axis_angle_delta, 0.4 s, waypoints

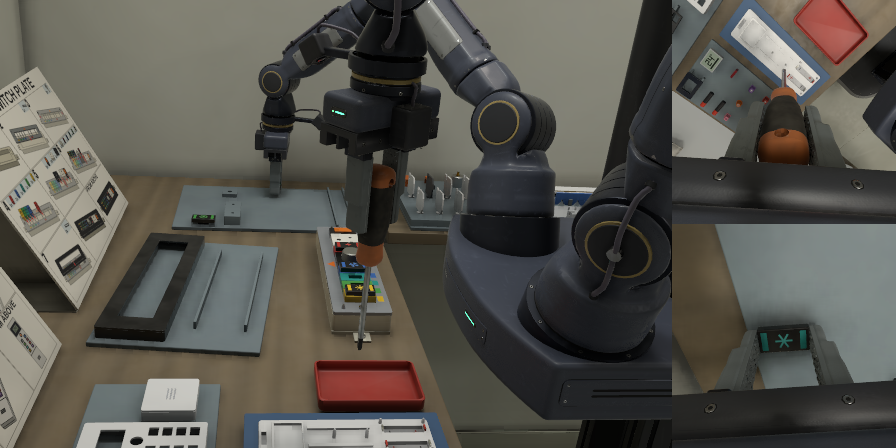R 430 -530 28, 0 0 -100, 10 100 0, 42. L 364 251 281, 0 0 -100, -79 -61 1, 33. Base. Camera 481 869 529, -12 -91 -38, -99 10 7

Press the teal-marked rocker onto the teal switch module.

right position: 0.0 0.1 2.7; rotation: 0.04 0.07 -1.00 1.3; gripper: 3.2
left position: 0.0 0.0 0.0; gripper: 0.0
base: 0.0 0.0 0.0
